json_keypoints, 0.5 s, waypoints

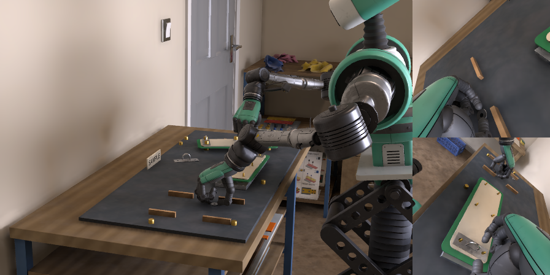R 410 -119 73, -1 -3 -100, 7 100 -4, 17, tips 18 24 107, 17 68 108, 6 44 69, -10 41 61, -22 40 55. L 418 274 7, 1 0 -100, -100 0 -1, 7, tips 17 -30 107, 18 -60 108, 7 -43 74, -10 -40 66, -21 -39 60. Base. Camera -4 1742 600, 28 -92 -26, -96 -29 1
{"right": {"points": [411.0, -115.1, 192.7, 408.5, -137.9, 73.5, 411.1, -100.6, 72.1], "thumb": [17.6, 23.9, 106.8], "index": [17.5, 68.4, 108.0], "middle": [6.3, 44.4, 69.1], "ring": [-10.4, 41.2, 61.2], "little": [-21.8, 39.9, 55.2]}, "left": {"points": [416.6, 273.9, 127.2, 404.2, 273.8, 7.1, 430.8, 273.8, 7.3], "thumb": [17.3, -30.1, 107.0], "index": [18.0, -60.0, 108.2], "middle": [6.6, -43.4, 74.2], "ring": [-9.7, -40.4, 66.0], "little": [-21.5, -38.7, 59.8]}, "base": [0.0, 0.0, 0.000]}

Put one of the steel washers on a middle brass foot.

{"right": {"points": [418.4, -212.9, 193.2, 409.5, -232.6, 73.6, 424.8, -197.6, 72.8], "thumb": [17.2, 24.0, 106.2], "index": [17.3, 69.3, 107.9], "middle": [6.1, 43.4, 74.1], "ring": [-10.4, 41.2, 64.3], "little": [-21.6, 39.6, 57.8]}, "left": {"points": [414.8, 260.2, 158.6, 405.0, 261.4, 38.6, 424.9, 259.2, 38.6], "thumb": [17.7, -33.7, 104.5], "index": [19.0, -55.0, 105.1], "middle": [6.6, -43.5, 69.4], "ring": [-9.7, -40.4, 61.2], "little": [-20.3, -39.5, 55.4]}, "base": [0.1, 0.1, 0.000]}
